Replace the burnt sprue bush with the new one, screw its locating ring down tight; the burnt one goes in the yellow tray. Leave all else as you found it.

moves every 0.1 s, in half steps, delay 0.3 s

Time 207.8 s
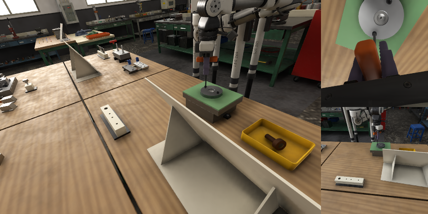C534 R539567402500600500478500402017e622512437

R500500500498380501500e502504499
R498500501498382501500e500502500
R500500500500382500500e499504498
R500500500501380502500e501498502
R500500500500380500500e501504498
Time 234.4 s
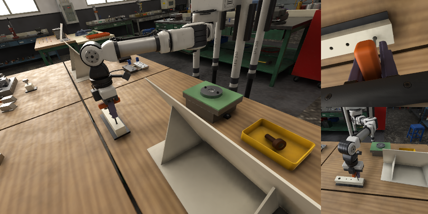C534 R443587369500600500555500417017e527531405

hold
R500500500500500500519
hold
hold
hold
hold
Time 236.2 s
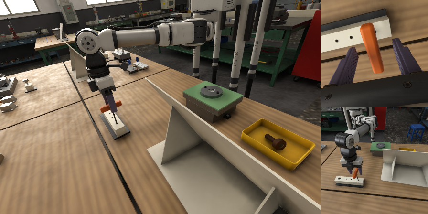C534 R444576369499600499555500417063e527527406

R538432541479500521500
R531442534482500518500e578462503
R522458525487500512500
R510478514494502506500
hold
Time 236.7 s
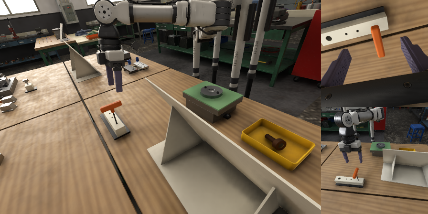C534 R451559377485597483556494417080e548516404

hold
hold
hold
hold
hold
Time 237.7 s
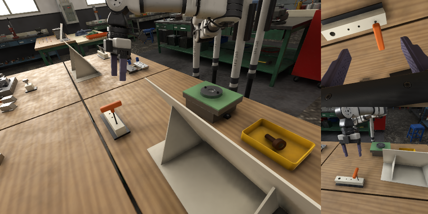C534 R454553380479595477556492417080e555512405

hold
hold
hold
hold
hold
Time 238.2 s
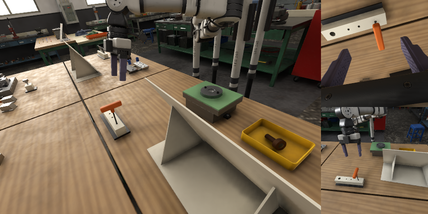C534 R454553380479595477556492417080e555512405

done
